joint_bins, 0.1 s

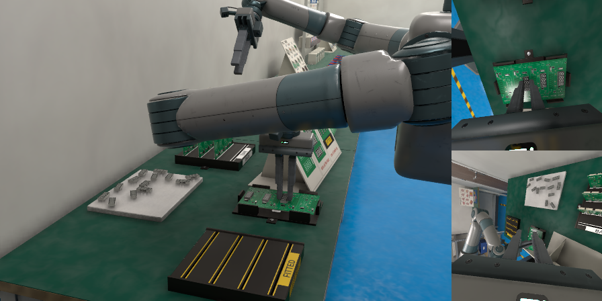R joints 90 52 -70 84 -51 89 29, 622 -244 337, -11 70 -71, 11 -70 -71, 30. L joints 78 9 -95 120 -107 86 33, 399 -76 46, 1 -9 -100, 98 18 0, 15. Torso joints 669. Base. Camera 27 980 516, 44 -85 -30, -89 -46 1

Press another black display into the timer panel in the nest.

128 128 128 128 128 128 128 59 128 128 128 129 128 128 129 0 128 128 128 128
